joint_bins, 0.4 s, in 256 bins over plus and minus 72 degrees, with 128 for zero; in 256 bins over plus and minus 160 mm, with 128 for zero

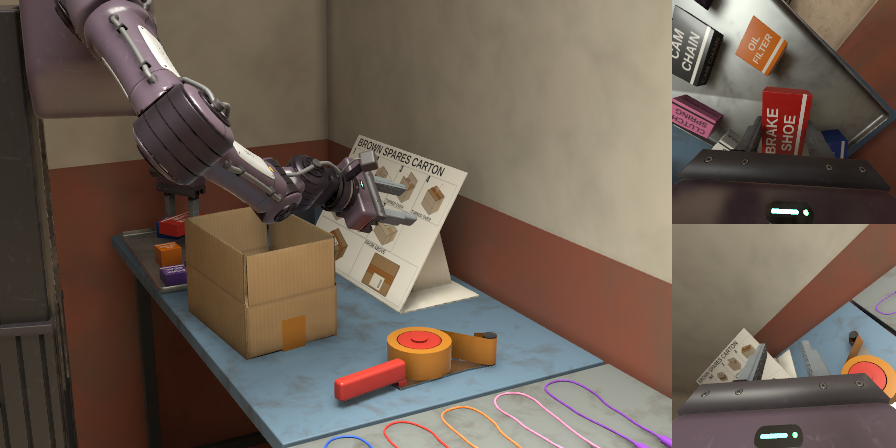R joints 35 60 -85 116 30 -25 -85, 521 -114 1099, 86 39 -33, 11 -77 -63, 50. L joints 38 94 -107 93 -21 1 -44, 163 555 888, -1 0 -100, -74 67 1, 56. Torso joints 940. Base. Camera 162 -1506 1511, 17 94 -30, 98 -18 -1

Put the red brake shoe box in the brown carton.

128 128 128 128 128 128 128 116 144 137 140 157 92 113 111 106 128 128 128 128
